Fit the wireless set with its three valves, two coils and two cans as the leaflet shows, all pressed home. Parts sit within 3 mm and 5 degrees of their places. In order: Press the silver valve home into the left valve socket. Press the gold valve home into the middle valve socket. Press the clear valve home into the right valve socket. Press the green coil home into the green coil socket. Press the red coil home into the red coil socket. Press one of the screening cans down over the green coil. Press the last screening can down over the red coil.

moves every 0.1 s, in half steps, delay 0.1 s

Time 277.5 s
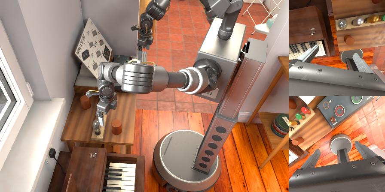C547 R517717537500600500539500592110e562609566 L474737432500600500539500592110e508633392

hold
R500496500 L500496500
R500486500e500488500 L500486500e500488500
R500474500e500472500 L500474500e500474500
R502462501e500462500 L502462501e500462500
R502452501e504456500 L502452501e503456499
R500448500e504454500 L502448501e504452500
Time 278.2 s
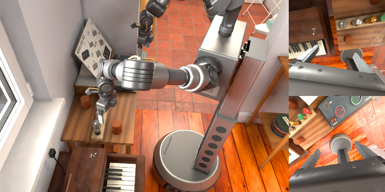C547 R517711537500600500539500592110e563604566 L474732432500600500539500592110e508628392

R500454500e502456501 L500452500e503456499
R502458501e500458500 L500458500e500458500
R500460500e500458500 L500460500e500458500
R500462500e498460499 L500462500e499460502
R502462501e498460499 L502460501e500460500
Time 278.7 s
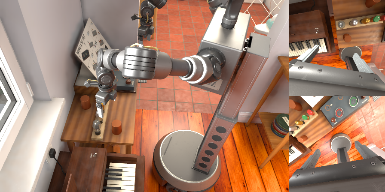C547 R517699537500600500539500592110e563592566 L474720432500600500539500592110e508616392

R502458501e500458500 L502458501e500460500
R500456500e500458500 L500456500e500458500
R500458500e499460502 L500458500e500458500
R500460500e499460502 L500460500e500458500
R500460500e500458500 L500460500e500460500
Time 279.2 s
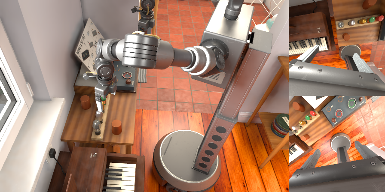C547 R517688537500600500539500592110e563581567 L474709432500600500539500592110e508605392

R500460500e500458500 L500460500e500460500
R502460501e500460500 L502460501e500460500
R502466501e497462501 L502466501e497462501
R500476500e493470500 L500476500e494470501
R500490500 L500490500
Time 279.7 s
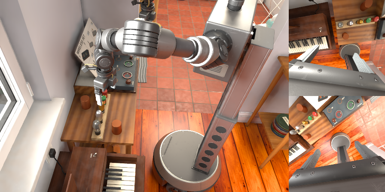C547 R517678537500600500539500592110e563570567 L474699432500600500539500592110e508595392

hold
hold
hold
hold
hold
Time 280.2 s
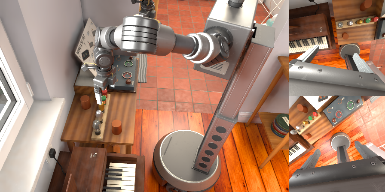C547 R516677537500600500539500592110e562569567 L474698432500600500539500592110e508593392

B501500506
B503500518
B505500532
R498500496 L499500494 B506500543
B507500553
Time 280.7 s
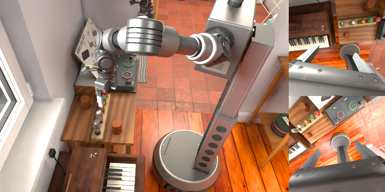C547 R514677533500600500534500594110e558569564 L476697426500600500534500594110e511593387

L502500494 B509501562
R502498497 B510501569
L503500499 B511501574
B511501575
R500500500 B511501578
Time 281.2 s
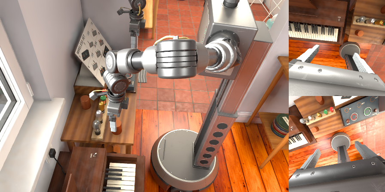C547 R502677507500600500512500599110e538569548 L491697395500600500511500599110e535593366

B511501577
B511501573
B510501567
B508501559
B507501549
